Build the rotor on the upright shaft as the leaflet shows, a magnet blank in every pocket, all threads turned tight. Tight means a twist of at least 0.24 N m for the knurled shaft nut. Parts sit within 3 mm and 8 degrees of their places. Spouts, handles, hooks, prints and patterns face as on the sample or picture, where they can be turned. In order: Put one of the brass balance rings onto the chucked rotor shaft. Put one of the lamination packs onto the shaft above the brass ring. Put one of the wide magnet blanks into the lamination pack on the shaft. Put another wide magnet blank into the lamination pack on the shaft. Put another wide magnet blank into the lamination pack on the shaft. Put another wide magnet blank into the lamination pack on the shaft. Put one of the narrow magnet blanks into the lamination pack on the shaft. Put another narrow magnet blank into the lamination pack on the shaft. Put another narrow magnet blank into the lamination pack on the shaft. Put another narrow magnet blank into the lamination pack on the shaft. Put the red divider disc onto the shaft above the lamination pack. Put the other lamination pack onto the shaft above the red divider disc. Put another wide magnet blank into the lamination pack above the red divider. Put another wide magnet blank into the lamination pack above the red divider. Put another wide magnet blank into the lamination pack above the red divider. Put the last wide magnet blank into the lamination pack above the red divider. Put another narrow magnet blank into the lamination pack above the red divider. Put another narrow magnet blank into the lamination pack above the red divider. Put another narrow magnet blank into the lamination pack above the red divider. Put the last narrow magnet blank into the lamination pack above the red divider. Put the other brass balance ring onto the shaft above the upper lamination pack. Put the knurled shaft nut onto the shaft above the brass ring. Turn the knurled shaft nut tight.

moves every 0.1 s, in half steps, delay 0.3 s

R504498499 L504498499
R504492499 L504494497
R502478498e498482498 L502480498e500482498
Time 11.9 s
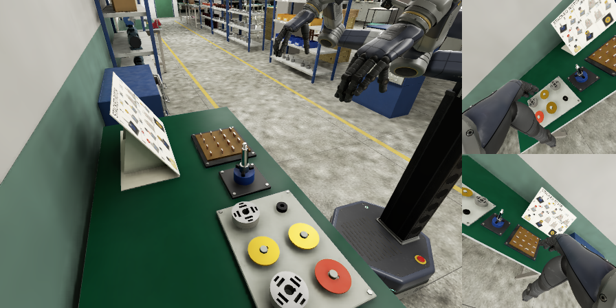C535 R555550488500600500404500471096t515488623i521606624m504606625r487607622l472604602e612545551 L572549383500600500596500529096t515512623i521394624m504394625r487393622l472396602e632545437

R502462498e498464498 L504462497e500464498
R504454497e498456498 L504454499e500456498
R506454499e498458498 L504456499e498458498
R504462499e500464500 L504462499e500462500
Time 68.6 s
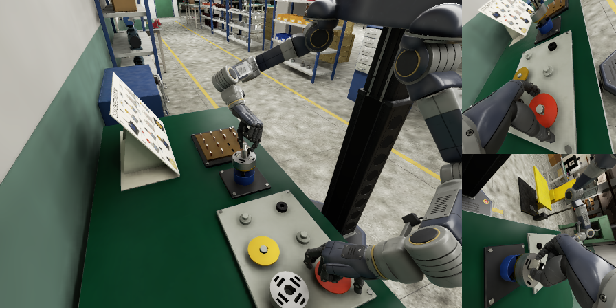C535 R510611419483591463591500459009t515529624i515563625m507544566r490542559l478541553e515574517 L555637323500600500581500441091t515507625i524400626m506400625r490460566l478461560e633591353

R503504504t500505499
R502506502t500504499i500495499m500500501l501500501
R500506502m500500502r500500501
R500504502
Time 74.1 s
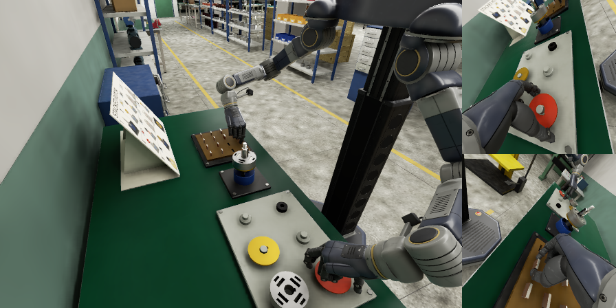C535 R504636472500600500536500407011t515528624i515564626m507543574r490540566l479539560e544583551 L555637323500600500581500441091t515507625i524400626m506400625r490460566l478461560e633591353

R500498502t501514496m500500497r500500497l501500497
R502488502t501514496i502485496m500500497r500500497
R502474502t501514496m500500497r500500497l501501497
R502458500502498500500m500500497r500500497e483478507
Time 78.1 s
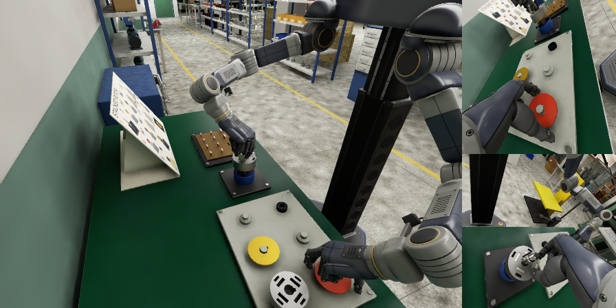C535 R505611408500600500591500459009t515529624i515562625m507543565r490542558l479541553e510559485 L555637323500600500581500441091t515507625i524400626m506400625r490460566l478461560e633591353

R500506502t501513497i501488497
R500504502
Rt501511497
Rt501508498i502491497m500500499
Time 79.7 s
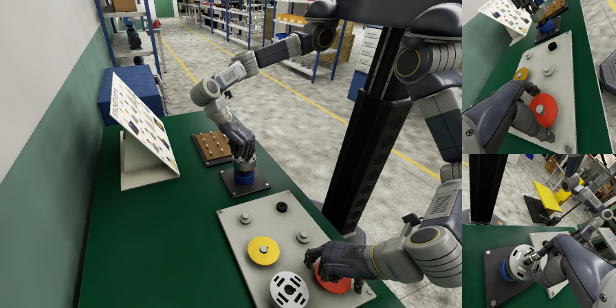C535 R505614408500600499591499459015t515526624i515566626m507544563r490543557l478542552e510561486 L555637323500600500581500441091t515507625i524400626m506400625r490460566l478461560e633591353

Rm500500506r500499506l501499505
Rm499500505r500501504l500499504
Rr500501503l500499504
R503492504m500500502r500500502
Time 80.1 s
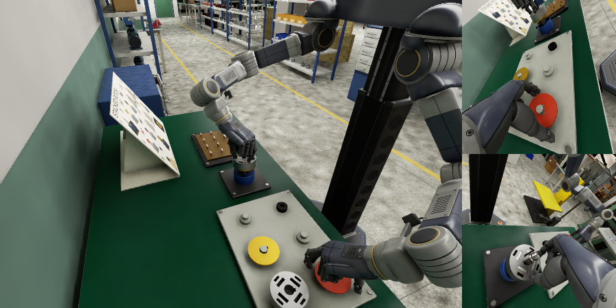C535 R505614408500600499591499459020t515523624i515571626m507544570r491540561l478540555e510561486 L555637323500600500581500441091t515507625i524400626m506400625r490460566l478461560e633591353

R503468506498506500500
R500440510496512503500
R491426528495522505500e483474556
R480426552495530507500
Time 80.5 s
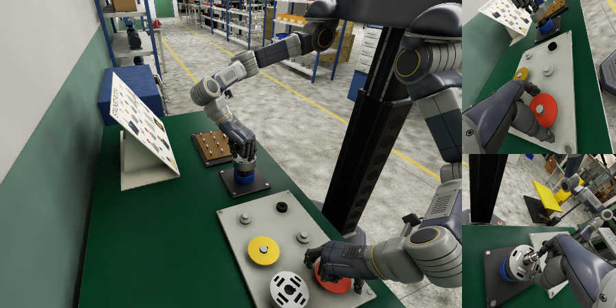C535 R505612408500600499591499459020t515522624i515572626m506543574r491540566l478539559e510561486 L555637323500600500581500441091t515507625i524400626m506400625r490460566l478461560e633591353

R472454578495532507500
R465488593493532507500
R464522597493534507500e521528612
R465542591493534507500t500504500i500495500e534536608
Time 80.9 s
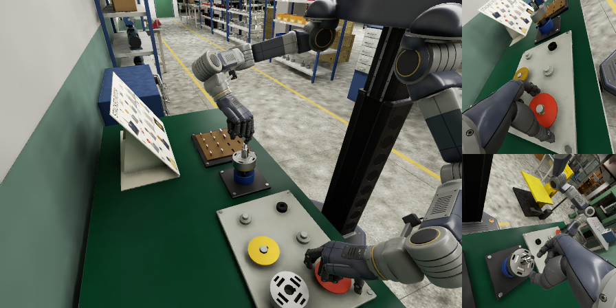C535 R502598416495600496582501443020t515522624i515572626m506543574r491540566l478539559e507557498 L555637323500600500581500441091t515507625i524400626m506400625r490460566l478461560e633591353

R468556585493532507500i500496499e544544592
R471566578493532507500t501509498i501491498m500500498r499501498l501500498e552550580
R475576569493532507500t500501500i500498500m500501500r499500500l501500500e556552568
R479582558495532507500t500504499i500495499m500500499r500500499l500500499
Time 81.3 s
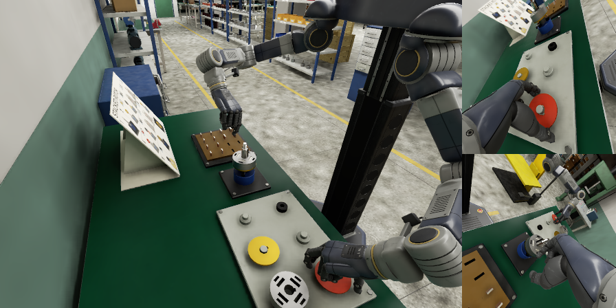C535 R494603436488599492565502424017t515524624i515569626m506543574r491540566l478539559e512562523 L555637323500600500581500441091t515507625i524400626m506400625r490460566l478461560e633591353

R487578541495528507500t499498501i499502501m500500501r500500501l500500501
R492568526497522507500t500503500i500497500
R496550513497516505500t500498501i500503501
R499534506498510502500i500502500
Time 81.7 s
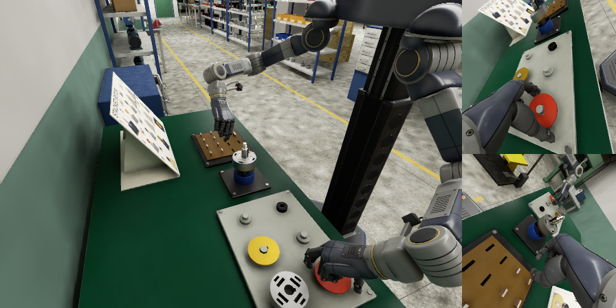C535 R488620449481598491545501411009t515529623i516564624m507543573r490540565l479539559e524574538 L555637324500600500581500441091t515507625i524400626m506400625r490460566l478461560e633591353

R503518504
hold
Rt500499500
hold
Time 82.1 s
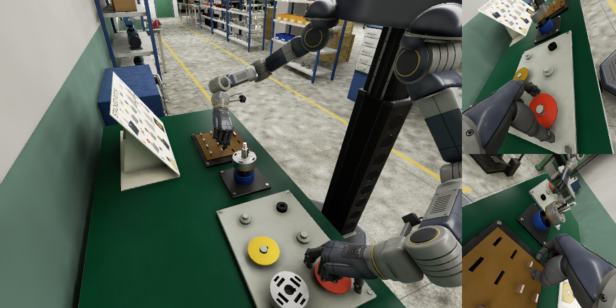C535 R487630452478597492536500407012t515528624i516566625m507543574r490540566l479539559e532582541 L555637323500600500581500441091t515507625i524400626m506400625r490460566l478461560e633591353

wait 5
R500514500e500500498
R500526500t500505500i500497500e501504496
R502526500
R502516502t500505500i500496500
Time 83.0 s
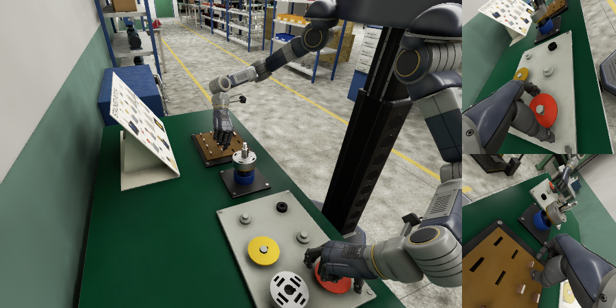C535 R487631452478597492536500407013t515527624i515566625m507543574r490540566l479539559e532582541 L555637323500600500581500441091t515507625i524400626m506400625r490460566l478461560e633591353

R502508502t500504500i500496500
Ri500496500
Rt500502499i500498499
Rt501508498i501493498m500500499r500500498l500500499
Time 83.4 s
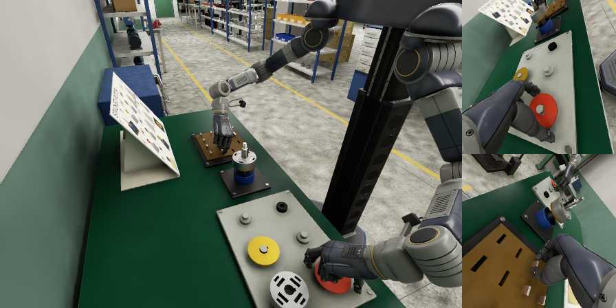C535 R487635452478597492536500407008t515531624i516564625m507543574r490540566l479539559e532583540 L555637323500600500581500441091t515507625i524400626m506400625r490460566l478461560e633591353

Rt501514496i502488496m500500497r500500497l501500497
R500496502t501508498i501493498r500500497
R502486502t501505499i501495499m500500497r500500497l501501497
R502472500m500500497r500500497
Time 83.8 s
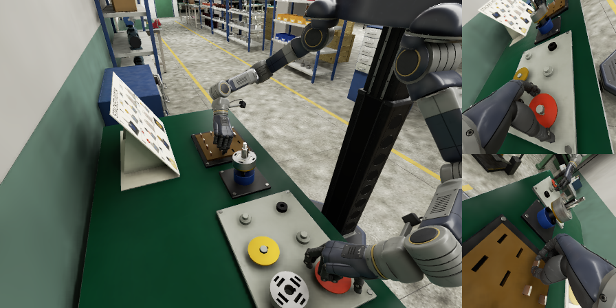C535 R487636452478597492536500407003t515534624i516560625m507543574r490540565l479539559e533583540 L555637323500600500581500441091t515507625i524400626m506400625r490460566l478461560e633591353

R505454495500506502500m500500497r500500497l500500498
R510438488500512500500t500507498i500494498m500500497r500500497l500500498
R520422472500522500500e481472507
R533414456500528500500i501494498m500500497r500501498l500501498e473468498
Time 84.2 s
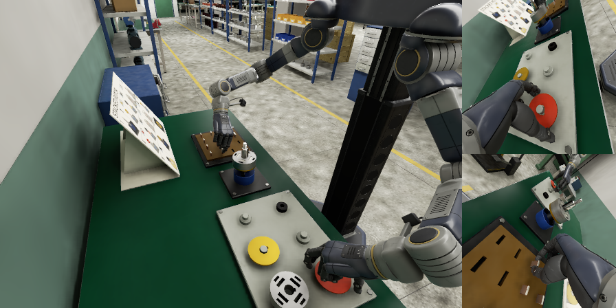C535 R487633452478597492536500407003t515534624i516560625m507544570r490540561l479540555e532582540 L555637323500600500581500441091t515507625i524400626m506400625r490460566l478461560e633591353

R541414444500530500500e465468484
R542418438498532500500e458470468
R546424434498534500500m500501499r500502499
R549430431500534500500
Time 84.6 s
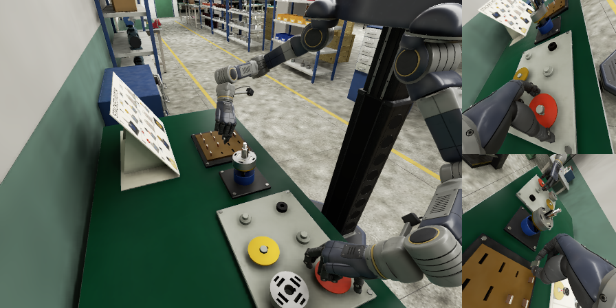C535 R490620447476597495524501403002t515535624i516560625m507544567r490540559l479540553e528577541 L555637324500600500581500441091t515507625i524400626m506400625r490460566l478461560e633591353

R553438426500532500500
R556450422500532500500t501507498
R557480417498534498500e464480393
R554512422498534498500
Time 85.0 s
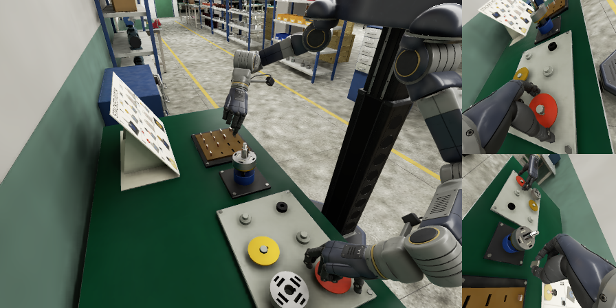C535 R500601431475597501498501400003t515535624i516560625m507545565r490542557l478541552e518570531 L555637323500600500581500441091t515507625i524400626m506400625r490460566l478461560e633591353

R539550445500530500500
R523574470500526500500
R511570490498520500500
R504550501498512500500
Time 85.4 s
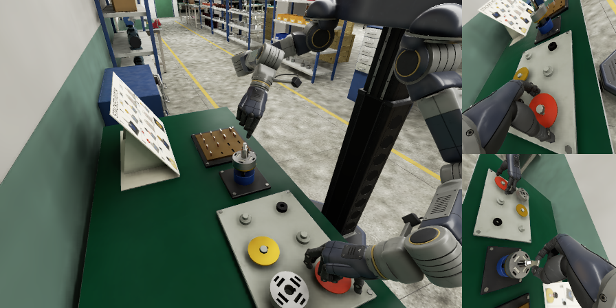C535 R512596414477597507473500404003t515535624i516560625m507545564r490543557l478541552e511566509 L555637323500600500581500441091t515507625i524400626m506400625r490460566l478461560e633591353

R502524502
R502506502
Re496492501
hold
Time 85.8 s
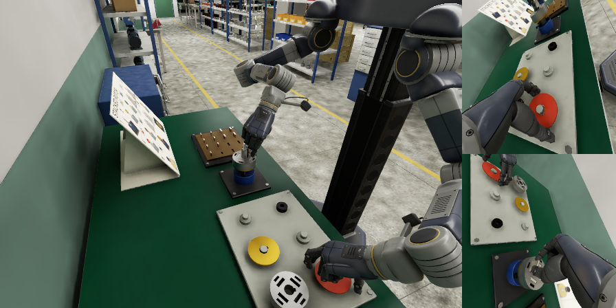C535 R515609410478597510460500408003t515535624i516560625m507545564r490543557l478541552e514574503 L555637323500600500581500441091t515507625i524400626m506400625r490460566l478461560e633591353

hold
R501500504
hold
hold
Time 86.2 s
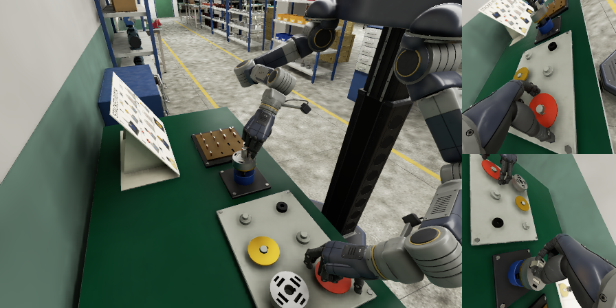C535 R515611410478597510459500409003t515535624i516560625m507545564r490543557l478541552e514574503 L555637323500600500581500441091t515507625i524400626m506400625r490460566l478461560e633591353

hold
R501500504500502502500
R499500506498504502500
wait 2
R500502502
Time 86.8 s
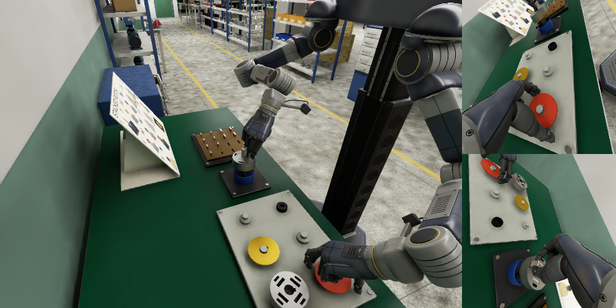C535 R515611410477597510458500409003t515535624i516560625m507545564r490543557l478541552e514574503 L555637323500600500581500441091t515507625i524400626m506400625r490460566l478461560e633591353

R500504502
R503506504
R503506504
R500504502
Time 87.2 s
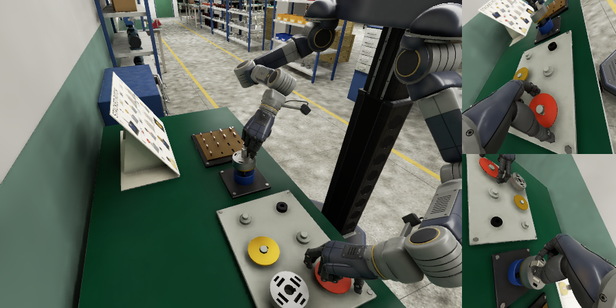C535 R515612410477597510457499409003t515535624i516560625m507545564r490543557l478541552e514574503 L555637323500600500581500441091t515507625i524400626m506400625r490460566l478461560e633591353

hold
hold
hold
R503502504
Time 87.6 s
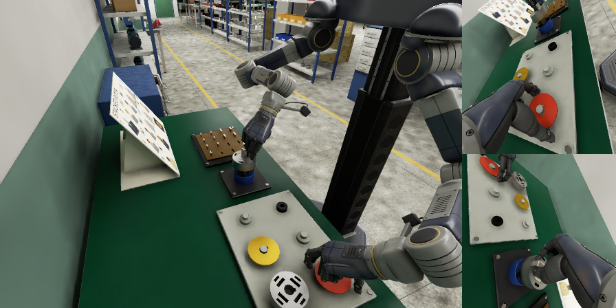C535 R515613410477597510457499410003t515535624i516560625m507545564r490543557l478541552e514575504 L555637323500600500581500441091t515507625i524400626m506400625r490460566l478461560e633591353

R503504504t501505499i500495499
R500504502t500502500i500498500
R500502502t500499500i500501500
Rt500498500i500502500
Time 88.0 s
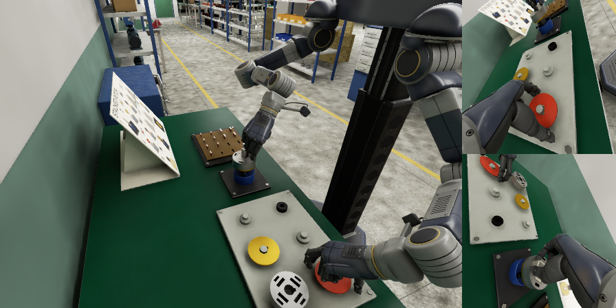C535 R515613410477597510457499409003t515535624i516560625m507545564r490543557l478541552e514575504 L555637323500600500581500441091t515507625i524400626m506400625r490460566l478461560e633591353

Rt500496500i500503500
Rt500495500i500504500
Rt500492500i500506500m500500502r500500503l500499503
Rt500493500i499506500m500497505r500500504
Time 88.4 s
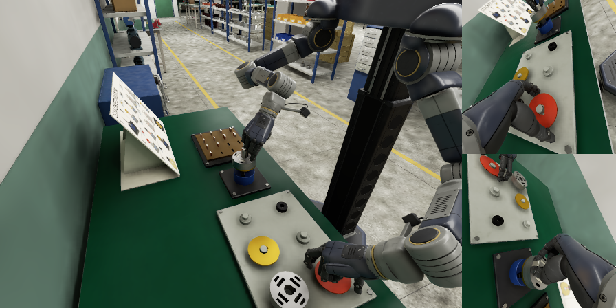C535 R515614410477597510457499410005t515534624i516562625m507545564r490543557l478541552e515575504 L555637323500600500581500441091t515507625i524400626m506400625r490460566l478461560e633591353

Rt500494500i499505500m499499507r500500504
Rt500499500m499500506r500497504l500500502
Rt500501500m500500502r500498504
R500498502i500499500m500500502l500500502
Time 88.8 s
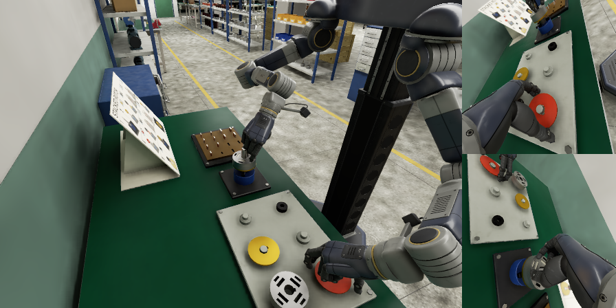C535 R515614410477597510457499410015t515526624i515568625m507543568r490542560l478540555e515576504 L555637323500600500581500441091t515507625i524400626m506400625r490460566l478461560e633591353

R500492502i500497500m500500502r500500502
R501470504500496498500t500501500i500496500l500500502
R497444507499490496500
R481428521501482496500m500501501l501499502
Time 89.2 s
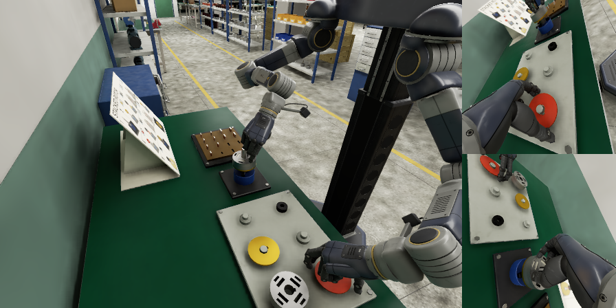C535 R515614410477597510457499410016t515526624i515570625m506543572r490540565l478540557e515576504 L555637323500600500581500441091t515507625i524400626m506400625r490460566l478461560e633591353

R466428536501474492500e484458549
R448450553498470490500e496468574
R434476566498470490500
R429502571500470490500
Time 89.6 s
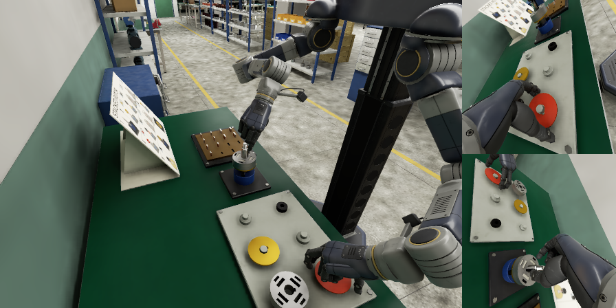C535 R512602413479597508467501406014t515527624i515567625m506543574r490540566l479539559e512571506 L555637323500600500581500441091t515507625i524400626m506400625r490460566l478461560e633591353

R428522569500470490500
R432536566500470490500
R434546564501470492500
R439556559501470492500
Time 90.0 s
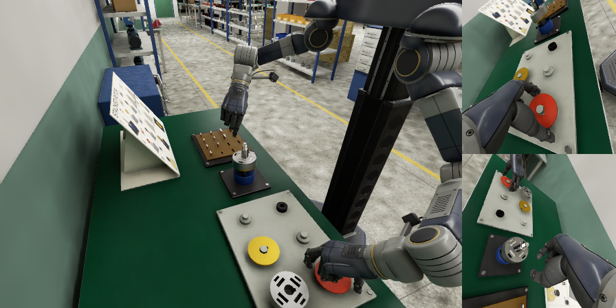C535 R500598424485599504486502401014t515527624i515567625m506544574r490540566l479539560e514567523 L555637323500600500581500441091t515507625i524400626m506400625r490460566l478461560e633591353

R444564554498470490500
R449570549499470492500
R458574541501470492500e494508479
R472570529501474494500e491506471
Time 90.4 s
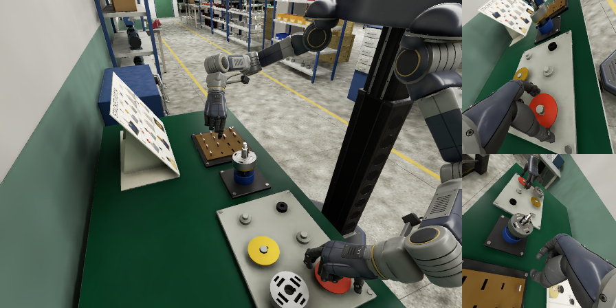C535 R484609439492600501511502401014t515527624i515567625m506544574r490540566l479539560e518572530 L555637323500600500581500441091t515507625i524400626m506400625r490460566l478461560e633591353

R483560519501478496500e493506471
R493546509500486498500
R497530505500492498500
R500514502
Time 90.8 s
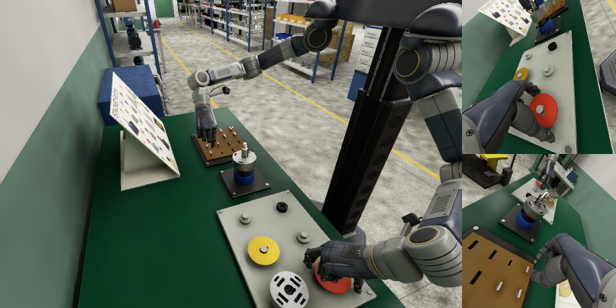C535 R476623446498600500529501404014t515527624i515567625m506544574r490540566l479539560e519575526 L555637323500600500581500441091t515507625i524400626m506400625r490460566l478461560e633591353

hold
hold
hold
hold
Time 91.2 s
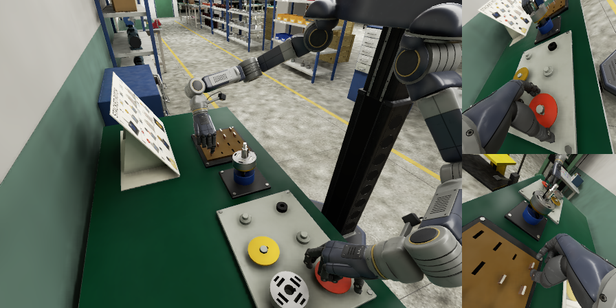C535 R475631447500600500536500407014t515527624i515567625m506544574r490540566l479539560e518576523 L555637323500600500581500441091t515507625i524400626m506400625r490460566l478461560e633591353

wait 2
R500512502
R500526502t500504500i500496500
R502526502t500505500i500495500
R502516502i500495500
Rt500504500i500495500
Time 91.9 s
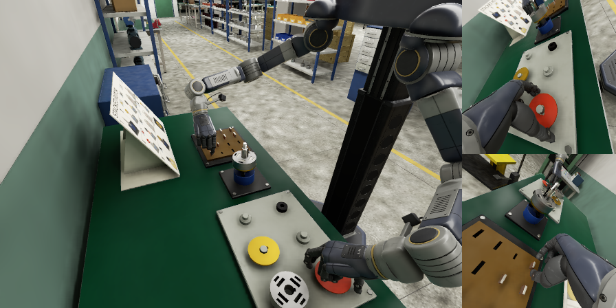C535 R475633447500600500536500407014t515527624i515567625m506544574r490540566l479539560e518576522 L555637323500600500581500441091t515507625i524400626m506400625r490460566l478461560e633591353

Rt500501500i500498500
Rt501507498i501493498m500500498r500500499l500500499
R500500502t501513496i502487496m500500497r500500497l500500497
Rt501515495i502485494m500500497l501500497
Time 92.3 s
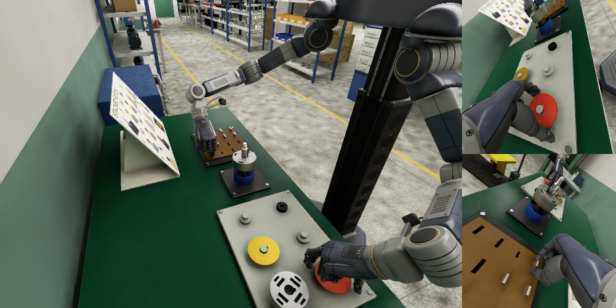C535 R475636447500600500536500407006t515532624i515561626m506544574r490540566l479539560e519578521 L555637323500600500581500441091t515507625i524400626m506400625r490460566l478461560e633591353

R502496502m500500497r500500497l501501497
R503488504m500500497r500500497l501501497
R502476502500502500500i502487495m500500497
R504458497500508500500t502515495m500500497r500500497l500500498
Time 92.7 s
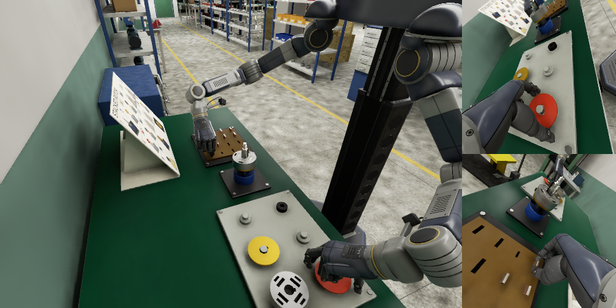C535 R475636447500600500536500407002t515534624i516558625m506544571r491540563l479539557e519578521 L555637323500600500581500441091t515507625i524400626m506400625r490460566l478461560e633591353

R509444492500516500500e497482521
R519440481500526500500m500500497r499501497l500500498
R531444466500532500500
R539450457500534500500m500500497l500501499
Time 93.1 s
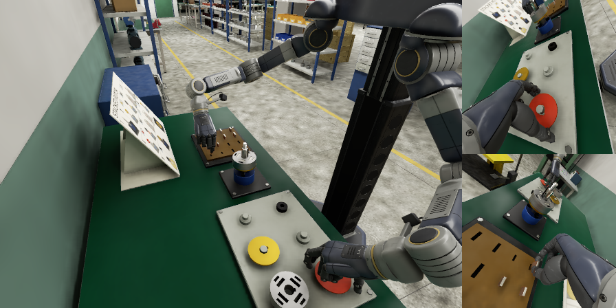C535 R476629447500600500532500405002t515534624i516558625m507544568r491540559l479540554e519577523 L555637323500600500581500441091t515507625i524400626m506400625r490460566l478461560e633591353

R543454452500536500500
R542460450500538500500m500501498r500501499l500501499
R544464448498538500500e489488494
R546466446498536500500
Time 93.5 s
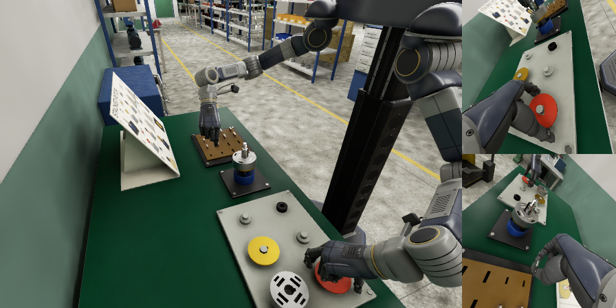C535 R482618439500600500509500400002t515534624i516558625m507544564r490541557l479540552e520575528 L555637323500600500581500441091t515507625i524400626m506400625r490460566l478461560e633591353

R546470448500536500500r500502499l500501499
R548478445500536498500
R546488448498534498500
R533504464500526500500
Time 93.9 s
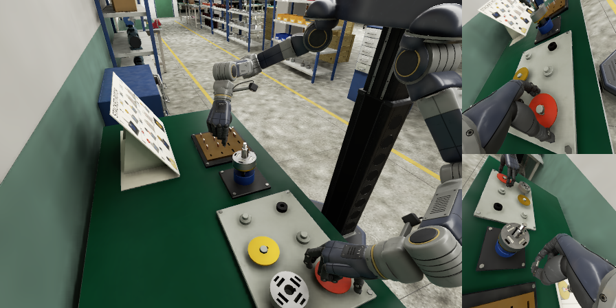C535 R492610427499600500481500402003t515534624i516558625m507545563r490542556l478541551e518573527 L555637323500600500581500441091t515507625i524400626m506400625r490460566l478461560e633591353

R517518483500516500500
R507516495
R502506502
hold
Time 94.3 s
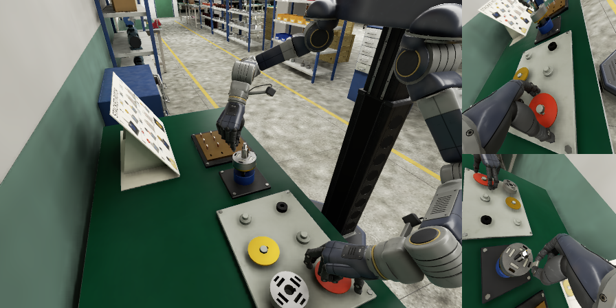C535 R499609418500600500462500408003t515534624i516558625m507545563r490543556l478542550e515573519 L555637323500600500581500441091t515507625i524400626m506400625r490460566l478461560e633591353

hold
hold
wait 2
R500500502500504502500
R500500502498506502500
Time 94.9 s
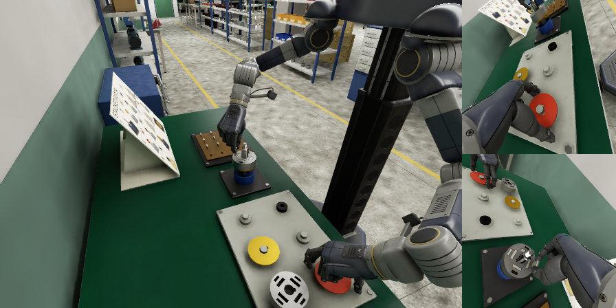C535 R500611417500600500459500409003t515534624i516558625m507545563r490543556l478542550e516575518 L555637323500600500581500441091t515507625i524400626m506400625r490460566l478461560e633591353

R502502502498504502500
R502504502
R502506502
R501508504
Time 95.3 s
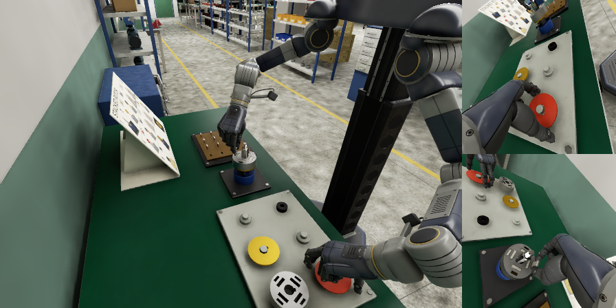C535 R500611417499600500457499410003t515534624i516558625m507545563r490543556l478542550e516575518 L555637323500600500581500441091t515507625i524400626m506400625r490460566l478461560e633591353

hold
hold
hold
R502502502
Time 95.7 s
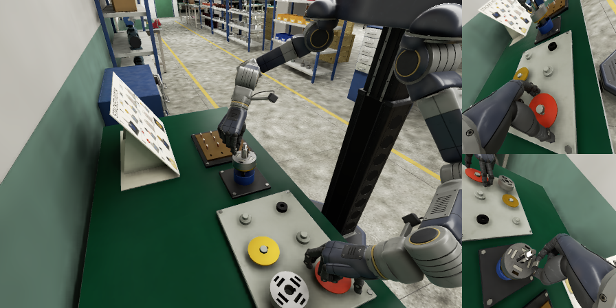C535 R500613417499600500457499410003t515534624i516558625m507545563r490543556l478542550e517576518 L555637323500600500581500441091t515507625i524400626m506400625r490460566l478461560e633591353

R502504502t502511497i502490497e498494498
R500504502t501504499i501497499
R500502502500500500500t500499500i500501500
Rt499498500i499502500
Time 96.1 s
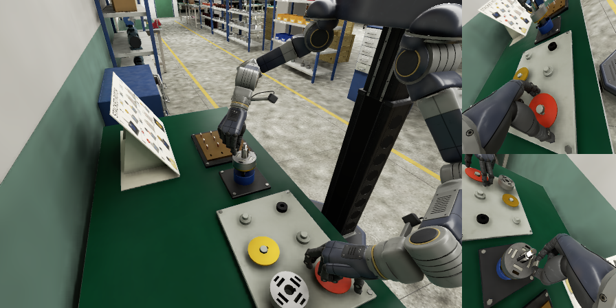C535 R500613417498600500457499410003t515534624i516558625m507545563r490543556l478542550e517576518 L555637323500600500581500441091t515507625i524400626m506400625r490460566l478461560e633591353

Rt499497500i499502500
Rt500496500i500504500
hold
Ri500503500m500498503r500498504l500498503
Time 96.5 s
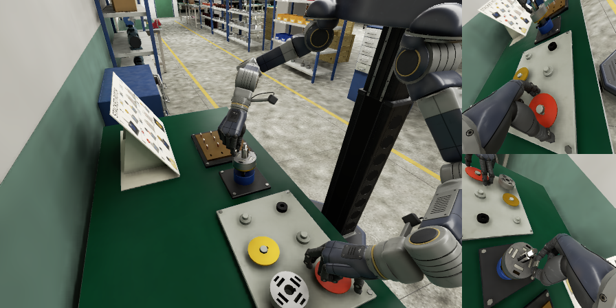C535 R500614417499600500457499410006t515532624i516561625m507545563r490543556l478542550e517576518 L555637323500600500581500441091t515507625i524400626m506400625r490460566l478461560e633591353

Rt500498500i499502500m500499503l500499503
Ri499502500m500499507r500498507l501498505
Rm500500505l501499503
Rr500500504
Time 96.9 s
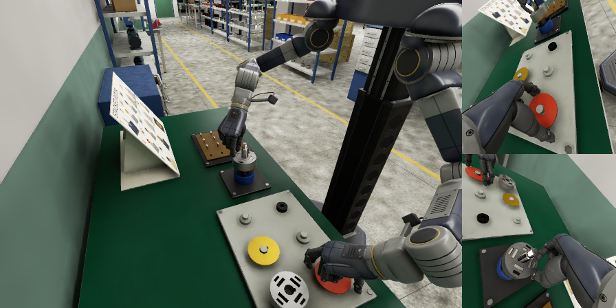C535 R500614417499600500457499410011t515529624i516565625m507544565r490542558l478541552e517576518 L555637323500600500581500441091t515507625i524400626m506400625r490460566l478461560e633591353

R501494504m500500502r500500502l500500502
R496480515500494502500m500500502r500500502
R491468530501486504500m499500502l500500502
R484478551499478506500m499500502r500500501l500500502
